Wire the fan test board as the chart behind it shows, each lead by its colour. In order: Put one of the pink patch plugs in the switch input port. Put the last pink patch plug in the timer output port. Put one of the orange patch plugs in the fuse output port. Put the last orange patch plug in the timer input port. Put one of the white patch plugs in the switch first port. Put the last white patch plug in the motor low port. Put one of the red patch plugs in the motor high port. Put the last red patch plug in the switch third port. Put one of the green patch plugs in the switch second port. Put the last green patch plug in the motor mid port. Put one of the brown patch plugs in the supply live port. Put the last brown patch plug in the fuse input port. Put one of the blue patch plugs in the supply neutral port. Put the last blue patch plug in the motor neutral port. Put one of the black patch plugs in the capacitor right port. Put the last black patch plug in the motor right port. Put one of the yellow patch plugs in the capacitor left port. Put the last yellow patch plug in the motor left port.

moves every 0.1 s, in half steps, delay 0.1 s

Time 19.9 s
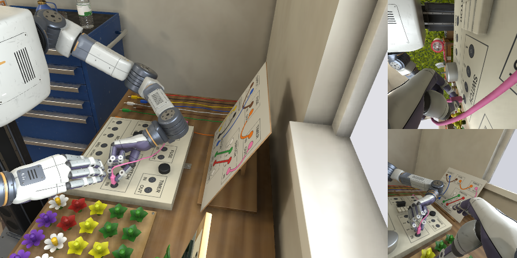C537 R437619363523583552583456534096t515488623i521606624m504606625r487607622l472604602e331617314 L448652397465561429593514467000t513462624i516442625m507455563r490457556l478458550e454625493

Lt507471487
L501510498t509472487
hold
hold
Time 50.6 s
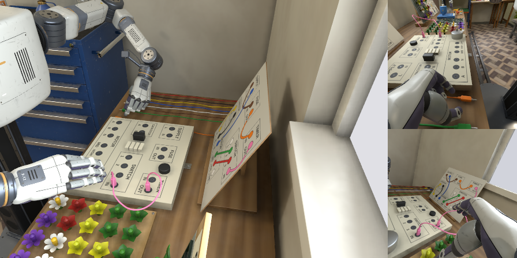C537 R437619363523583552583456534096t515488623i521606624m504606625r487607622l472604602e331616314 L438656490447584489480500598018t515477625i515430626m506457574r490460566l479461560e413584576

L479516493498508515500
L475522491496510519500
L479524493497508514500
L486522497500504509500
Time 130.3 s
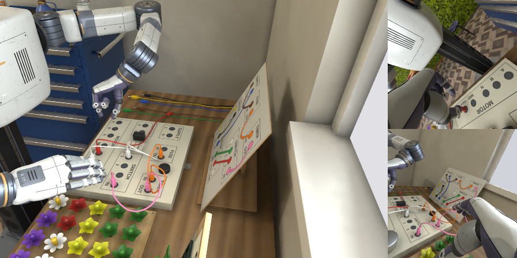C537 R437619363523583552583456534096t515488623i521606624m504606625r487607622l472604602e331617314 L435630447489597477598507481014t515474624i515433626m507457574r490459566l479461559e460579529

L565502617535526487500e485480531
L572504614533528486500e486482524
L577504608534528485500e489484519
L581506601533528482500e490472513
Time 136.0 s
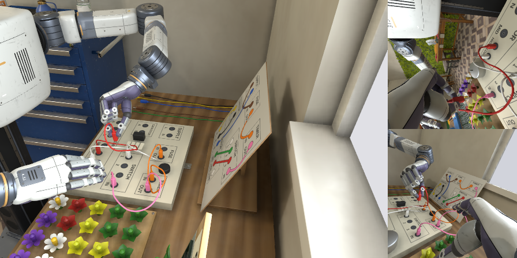C537 R437619363523583552583456534096t515488623i521606624m504606625r487607622l472604602e331617314 L448623407500567426600500500000t515465624i516445625m507455563r490457556l478459551e463581520

L497594496e498552495
L498582499i506527486e497544496
L500558500e497530496
L499538502e498518499
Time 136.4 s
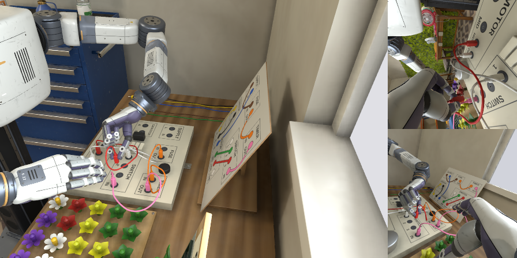C537 R437619363523583552583456534096t515488623i521606624m504606625r487607622l472604602e331616314 L448641406500566425600501501000t515465624i516445625m507455563r490457556l478459551e463591518

L500518500
hold
hold
hold
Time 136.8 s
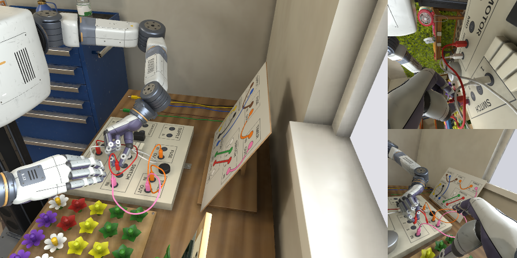C537 R437619363523583552583456534096t515488623i521606624m504606625r487607622l472604602e331616314 L448646406500566425600501501000t515465624i516445625m507455563r490457556l478459551e463594517

L501504503496498507500e493526508
L503510504493498512500e488548514
L504514505494500510500e488548509
L502512501e493530501
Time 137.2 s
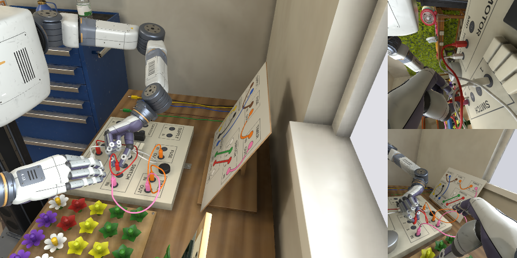C537 R437619363523583552583456534096t515488623i521606624m504606625r487607622l472604602e331616314 L448647406498564423600505501000t516465624i516445625m507455563r490457556l478459551e461598519

L501510498t503470486i506530484e495520502
L498510499e495518502
hold
hold
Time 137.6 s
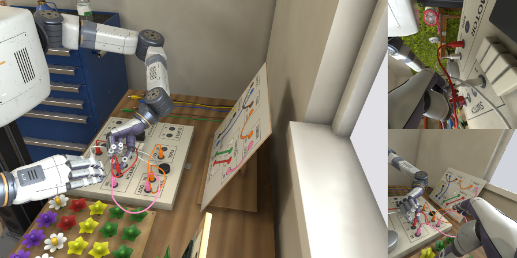C537 R437619363523583552583456534096t515488623i521606624m504606625r487607622l472604602e331616314 L448649406496563422600507501000t514465624i516445625m507455563r490457556l478459551e460604519

hold
hold
L503506499499500502500
L503510499500500504500
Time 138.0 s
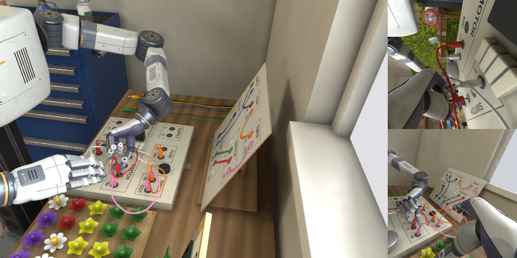C537 R437619363523583552583456534096t515488623i521606624m504606625r487607622l472604602e331616314 L448649406496563423600507501000t514465624i516445625m507455563r490457556l478459551e460604519

L502514501500500509500
L503514499499500513500
L504514500499500518500
L504514500499498518500
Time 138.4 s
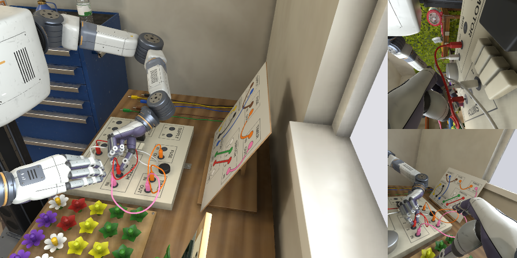C537 R437619363523583552583456534096t515488623i521606624m504606625r487607622l472604602e331616314 L448651406492562422599513501000t513464624i516445625m507455563r490457556l478459551e459607518

hold
L503510499500500504500
hold
hold
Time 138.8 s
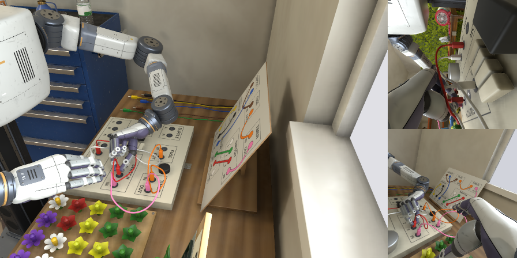C537 R437619363523583552583456534096t515488623i521606624m504606625r487607622l472604602e331616314 L448652406488561422598521501000t511464623i516444625m507455563r490457556l478459551e459609518

L500504500t508472488i506531484e496510503
L500500500t506479492i504523490m500500502r500500502l500501501e494514503
L501494498504500497500t505493498i501506497m500501507r500501504l500501503e497508501
L502486497506500497500t504504501i499494500m500501506r500501506l500501505e503496495
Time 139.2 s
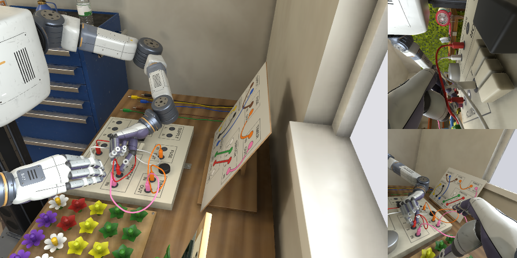C537 R437619363523583552583456534096t515488623i521606624m504606625r487607622l472604602e331616314 L448651406487561422598521501000t511464623i516444626m507455563r490458557l478459551e458611518

L500480496509502496500t503505501i499493500m499501508r500501504l501501504
L500476496509502496500t502499501i499498500
L501484498509502496500t501494499i501506499r500501504l501501504
L501492498506502497500t501486496i502514496m500500498r500501501l500500501
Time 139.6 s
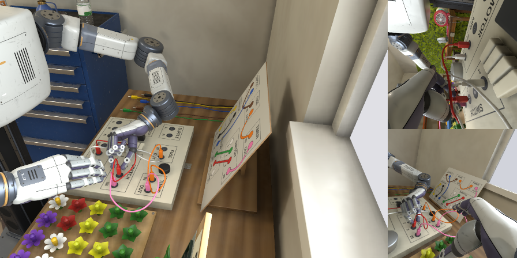C537 R437619363523583552583456534096t515488623i521606624m504606625r487607622l472604602e331616314 L448648406488566426598519501006t515468625i516439625m506457573r490459562l479460556e459609517

Lt500499500i500499500m500500501r500501503l500500503
L500504500t500495499i500503499m501500500r500500501l500500501
Lt501488496i502509496m500500498r500499498l500500498
L500506500t502487496i502511496r500500497l501500497
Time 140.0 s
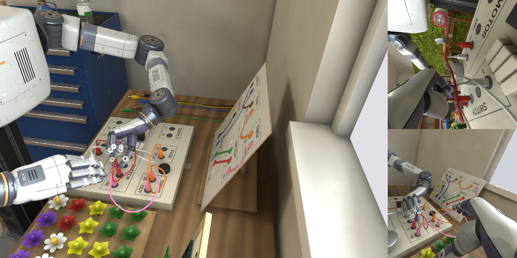C537 R437619363523583552583456534096t515488623i521606624m504606625r487607622l472604602e331616314 L448647406489568428599517501000t515463624i516444625m506457573r490460565l479461559e460607516

Lt502490497i502509497m500500497r500500497
L502506501t502490497i501510497m500500497r500500497l501499498
L502510501t502488495i502512495m500500497l500500498
L502514501t502486495i502515494m500500497r499500497l500500498
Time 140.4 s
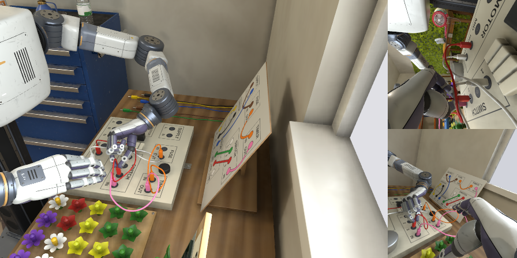C537 R437619363523583552583456534096t515488623i521606624m504606625r487607622l472604602e331616314 L448648406489568428599517501000t514460623i517444625m506456570r491460562l479460556e460607516

L502516501t503484494i503517493m500500497r499500497l500500498
L504518500m500500497l500499498
L504520500m500500497r500499498l500499498
L504522500
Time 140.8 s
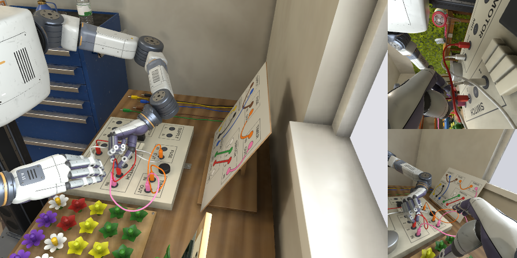C537 R437619363523583552583456534096t515488623i521606624m504606625r487607622l472604602e331616314 L449648406489568427599517501000t512458623i516443625m506456566r490460558l479460553e460608516

L505520503t505485494m500499498r500499499l500499499
L505516503
hold
L504518500r500499499l500499499
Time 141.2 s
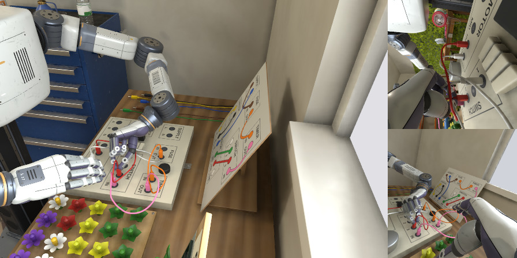C537 R437619363523583552583456534096t515488623i521606624m504606625r487607622l472604602e331616314 L449649406488567427598517500000t512458623i516443625m506455563r490459557l478459552e459609515

L502518501
L501518503
hold
hold
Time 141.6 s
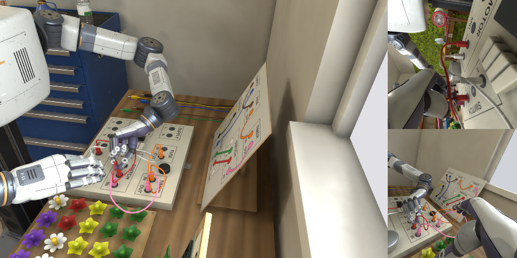C537 R437619363523583552583456534096t515488623i521606624m504606625r487607622l472604602e331616314 L449650405489567427598517501000t512458622i516443625m506455563r490458556l478458551e459609515

L501516503t505488495i503517493l501501501
L501514503t504497499i501507497m500501504r500501504l500500502
L501508503t503508501i499497500m500503507r500502508l501503505
L501500503t503511502i499493501m500501506l501502507
L502486505504500500500t504516502i499490501
L501468507507500499500t502511501i499491500m500500502r500500502l500500504e509468505
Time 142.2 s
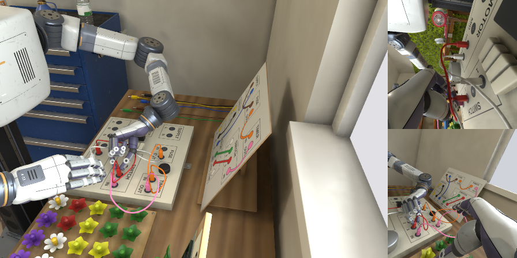C537 R437619363523583552583456534096t515488623i521606624m504606625r487607622l472604602e331616314 L449650406489568428598517501001t514465623i515439625m507457569r490460563l479460556e459609515

L501450510516500495500t500505500i500496500m500500502r500500502
L501440514528500495500t499500500i500500499m500500502
L503432520539498496500i500502500m500500502
L500432528545496502500t500499500m500500502e516418484
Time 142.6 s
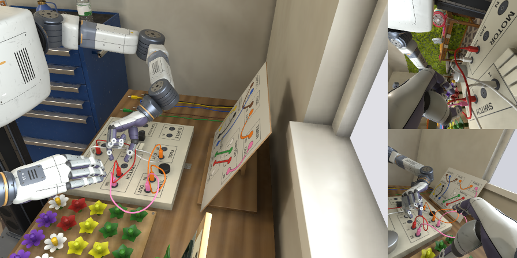C537 R437619363523583552583456534096t515488623i521606624m504606625r487607622l472604602e331616314 L449641408490576436599515503015t515474624i515432625m507457572r490460566l478461560e462600515

L501436547544490511500e508426502
L500444569539484520500m499499502
L500458598529474530500
L499470616519466536500e462492616
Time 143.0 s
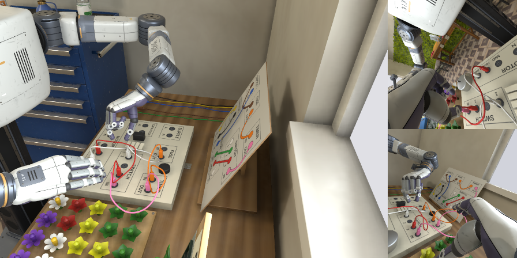C537 R437619363523583552583456534096t515488623i521606624m504606625r487607622l472604602e331616314 L449629418488591460597519514014t515473624i515433626m506457574r490460566l478460560e464586516

L498484627516460537500e446502628
L497488629517458535500e433498632
L495494628523458533500e423498622
Re502504501 L495500628525456533500e413496614
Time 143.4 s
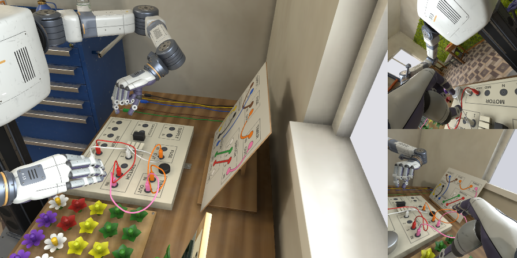C537 R437619363523583552583456534096t515488623i521606624m504606625r487607622l472604602e331616314 L449624443475591467583537542014t515473624i515433626m506456574r490460566l478460560e454585541

L496504626532456529500e411486601
L495516623537456528500
L496528617542456523500
L497546608546458521500
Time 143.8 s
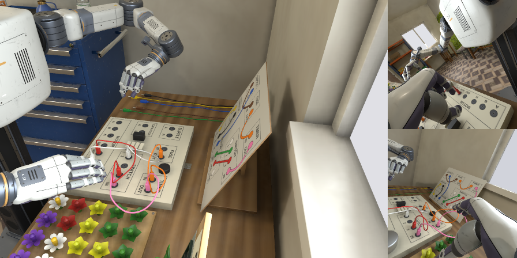C537 R437619363523583552583456534096t515488623i521606624m504606625r487607622l472604602e331617315 L447625470465591477555540573014t515473624i515433626m506456574r490460566l478460560e435583563

L497566599548460520500
L497578588549462518500
L495584570544470516500
L492582555536478513500
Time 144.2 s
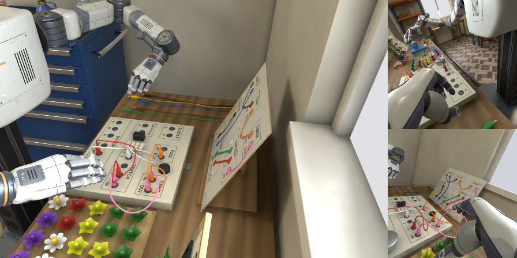C537 R437619363523583552583456534096t515488623i521606624m504606625r487607622l472604602e331617314 L446637491456590495526518595014t515473624i515433626m506456574r490460566l478460560e422584572

L488572534524488511500
L488558518514492508500
L489540508507498504500
L494524503
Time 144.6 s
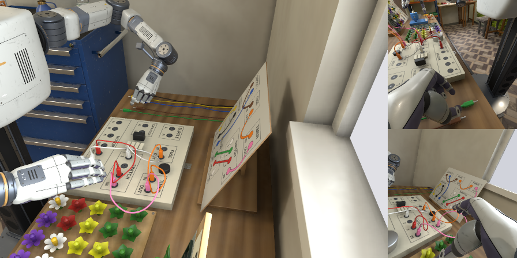C537 R437619363523583552583456534096t515488623i521606624m504606625r487607622l472604602e331617314 L444652500448585506514501599014t515473624i515433626m506456574r490460566l478460560e420585573

L497512501500500500500
hold
hold
hold
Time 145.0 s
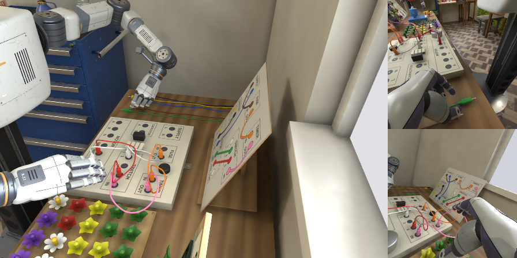C537 R437619363523583552583456534096t515488623i521606624m504606625r487607622l472604602e331617314 L443655500447585507514500599014t515473624i515433626m506456574r490460566l478460560e420586573

L496504500502500505500
L488510500500502512500
L480518503501502519500
L476524502503500520500e520504488
L477526503504500518500
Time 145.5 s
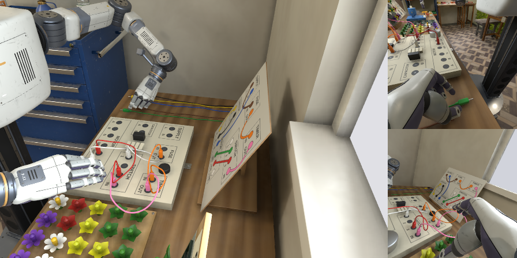C537 R437619363523583552583456534096t515488623i521606624m504606625r487607622l472604602e331617314 L440657501442581508514501599014t515473624i515433626m506456574r490460566l478460560e422587572

L486522501501500510500
L493518501
L497512501t500495500i500506500
L500508500502500501500
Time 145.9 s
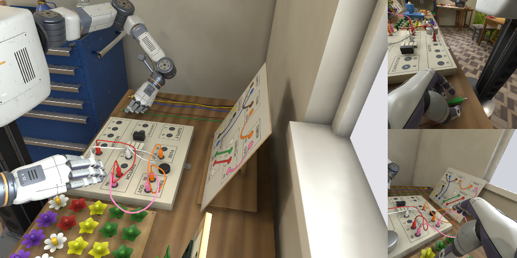C537 R437619363523583552583456534096t515488623i521606624m504606625r487607622l472604602e331617315 L437661501435575509514500599014t515473624i515433626m506456574r490460566l478460560e425587570

L500506500t500495500i501506500
Lt500495500i501506500
Li500506500
Lt499495500i500506500
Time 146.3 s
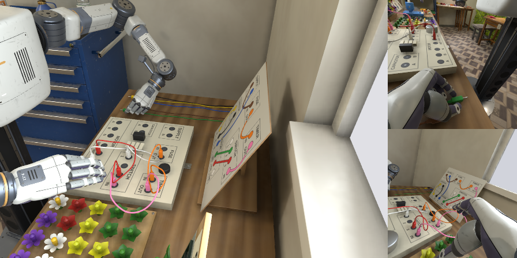C537 R437619363523583552583456534096t515488623i521606624m504606625r487607622l472604602e331617315 L437662501434575510514500599005t516468625i516440626m506456575r490460566l478460560e425588570

Lt499498499i500503499
Lt500491497i502509496m500500498r500500499l501500499
Lt501484494i503516493m501500497r500500497l501500497
Lt501479492i504520491
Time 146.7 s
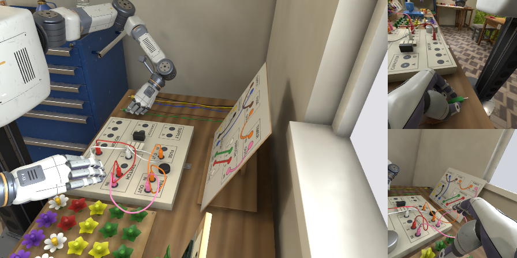C537 R437619363523583552583456534096t515488623i521606624m504606625r487607622l472604602e331617315 L437662501434575510514500599002t516467625i516443626m506456574r490460566l479460560e425588570

L500500500498500499500t502471488i505526487m500500497r500500497l500500497
L501494498499500497500t502470487i506528486m500500497r500500497l500500498
L505478498499500493500t501478491i504521490m500500497l500500498
L510456499499500486500t500487495i502514495m500500497r500500497l501499498
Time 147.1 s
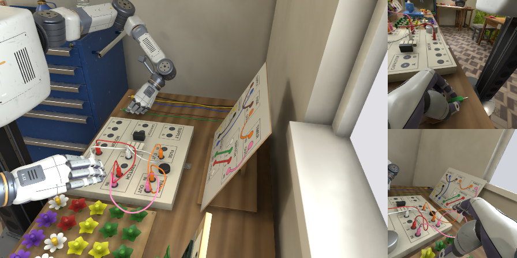C537 R437619363523583552583456534096t515488623i521606624m504606625r487607622l472604602e331617315 L437662501435575510514500599000t516465624i516444625m506456570r490460562l479460556e425588570

L511432501497500477500m500500497l501499498
L509408505495500468500m500500497r500499497l500499498
L499390513494502462500t501486496m500500497l500500498
L486380522494502462500
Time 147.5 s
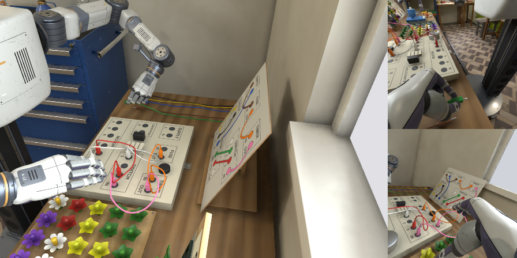C537 R437619363523583552583456534096t515488623i521606624m504606625r487607622l472604602e331617315 L439650501447585508514500599001t515465624i516444626m506456567r490460559l479459553e417584575

L473372528494500462500t502483494i503517493m500500497r499499499l500499498
L466372532494500462500t503480492i504520491m500499498e391508523
L463372534494500465500t503477491i504523490r500499499e407522514
L461372533494500465500t503475490i505525488r500499499e420526508
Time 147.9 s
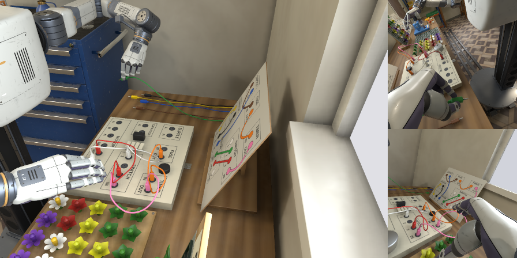C537 R437619363523583552583456534096t515488623i521606624m504606625r487607622l472604602e331617315 L436625506473596504515500599000t516465624i516444625m507455563r490459557l478458551e395582581

L460372535494500465500t504472488i506528486r500498499e439530502
L461374533494500467500t504471486i505529484
L466382524494506467500
L473402508494512469500t504471487
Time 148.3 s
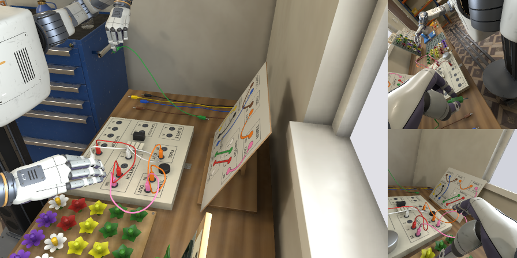C537 R437619363523583552583456534096t515488623i521606624m504606625r487607622l472604602e331617315 L429599513499600500514500599000t516465624i516444625m507455563r490457556l478458551e382589582

L487436479494524474500
L501468445491540479500
L516504415489552482500
L527528394488560484500
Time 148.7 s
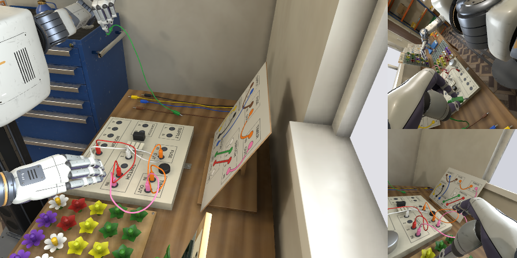C537 R437619363523583552583456534096t515488623i521606624m504606625r487607622l472604602e331617315 L426584509519598493530501595000t516465624i517444625m507455563r490457556l478458551e388588582

L532542382487562486500
L532546378485562487500
L533546379482560488500
L533546379479558488500
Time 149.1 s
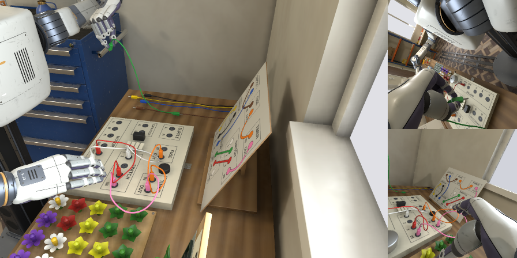C537 R437619363523583552583456534096t515488623i521606624m504606625r487607622l472604602e331617315 L432591486522595476567503574000t516465624i517444625m507455563r490457556l478458551e408581578

L535546380478556490500e620476434
L534548377475556491500e620486421
L536546378474552490500
L536548378473550492500
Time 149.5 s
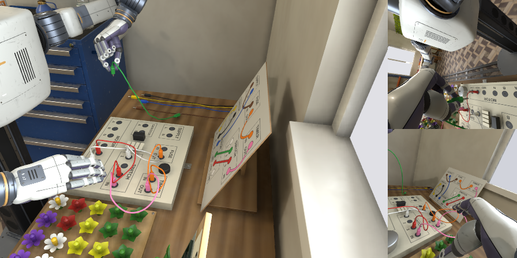C537 R437619363522583551583456534096t515488623i521606624m504606625r487607622l472604602e331617315 L438600461515588455591506541000t516465624i517444625m507455563r490457556l478458551e432576565

L536548378470548492500
L536548378470546492500e587536386
L534552386470542492500e569538390
L529558399473536494500
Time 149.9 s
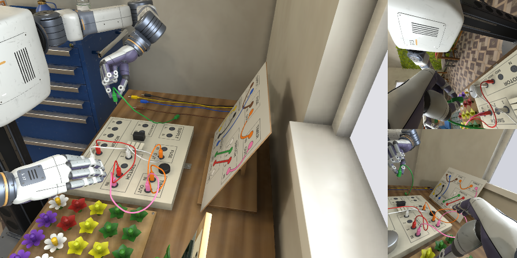C537 R437619363522583551583456534096t515488623i521606624m504606625r487607622l472604602e331617315 L445610435500577436600506506000t516465624i517444625m507455563r490457556l478458551e453581543

L523568421478528494500
L516580447484518496500
L509590471490510497500t504473488i504526487m500500499e505546471
L504598489t505471487i506528485
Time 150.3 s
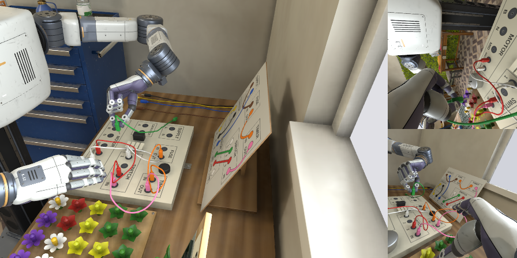C537 R437619363522583552583456534096t515488623i521606624m504606625r487607622l472604602e331617314 L449623418487566426599502485000t516465624i517444625m507455563r490457556l478458551e461592525

L501590498t504473489i504526487
L499580502t503480493i503519492
L499558502t502485495i503514494e496524495
L499538502t502486496i502513495e498508499
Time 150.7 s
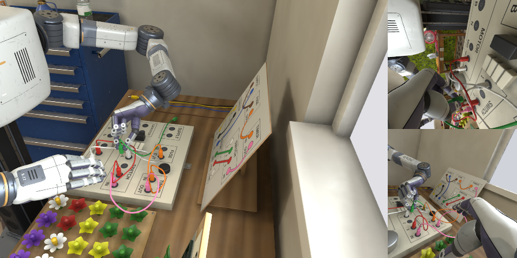C537 R437619363523583552583456534096t515488623i521606624m504606625r487607622l472604602e331617315 L449641416487564425599501483001t517465624i517444625m507455562r490457556l478458551e460601523

L500518500e500500500
Lt499485495i501515494e500500500
hold
hold
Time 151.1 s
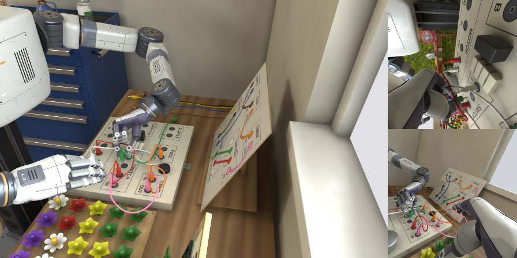C537 R437619363523583552583456534096t515488623i521606624m504606625r487607622l472604602e331617315 L449646416487565425599501483001t517465624i516444625m507455562r490457556l478458551e459602523

hold
L502506501
L502512501498500499500
L502514501
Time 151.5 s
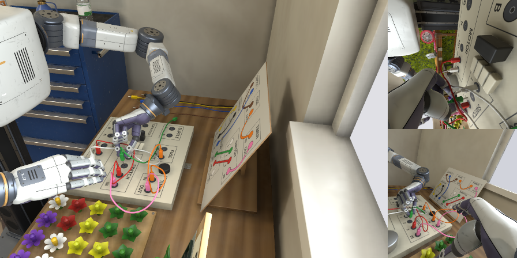C537 R437619363523583552583456534096t515488623i521606624m504606625r487607622l472604602e331617315 L449647416487565425599500483001t516465624i516444625m507455562r490457556l478458551e459602523

L502512501
L500512500
L500510500
L500508500
